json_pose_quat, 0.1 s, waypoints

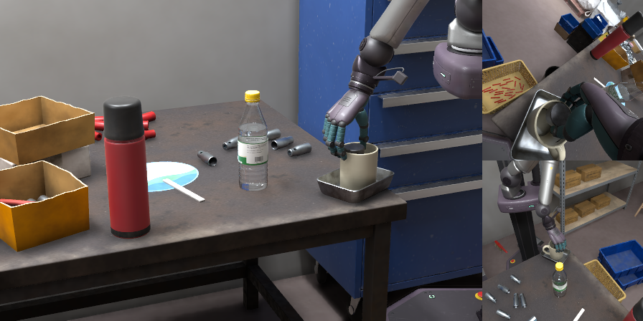R 383 204 109, -12 -8 -99, 80 58 -14, 46, tips 15 12 125, 21 75 125, 3 73 125, -13 69 122, -27 71 110. Camera 593 1969 737, 2 -94 -35, -100 -2 -1
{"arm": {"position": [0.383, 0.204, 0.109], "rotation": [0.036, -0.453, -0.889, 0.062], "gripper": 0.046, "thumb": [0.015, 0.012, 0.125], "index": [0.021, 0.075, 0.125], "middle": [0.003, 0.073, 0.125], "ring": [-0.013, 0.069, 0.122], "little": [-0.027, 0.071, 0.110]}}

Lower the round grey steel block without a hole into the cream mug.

{"arm": {"position": [0.384, 0.205, 0.095], "rotation": [0.026, -0.454, -0.889, 0.048], "gripper": 0.032, "thumb": [0.016, 0.029, 0.123], "index": [0.021, 0.067, 0.124], "middle": [0.004, 0.069, 0.124], "little": [-0.027, 0.072, 0.110]}}
